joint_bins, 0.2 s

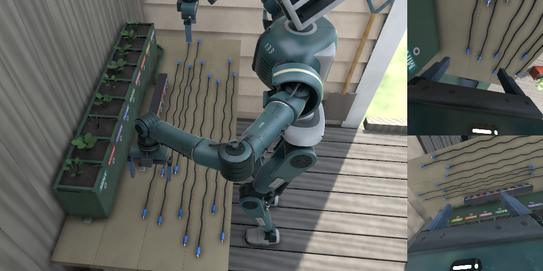R joints 125 32 -97 100 -59 96 -112, 402 -109 1214, 0 0 -100, 0 100 0, 110. L joints 100 64 -108 97 -98 85 -56, 472 402 991, 3 20 -98, -100 -1 -4, 110. Torso joints 448. Base. Camera 214 1028 1961, 8 -64 -76, -99 -12 -1

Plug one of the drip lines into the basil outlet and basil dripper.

128 128 128 128 128 128 128 255 122 129 136 127 117 140 124 255 128 128 128 128
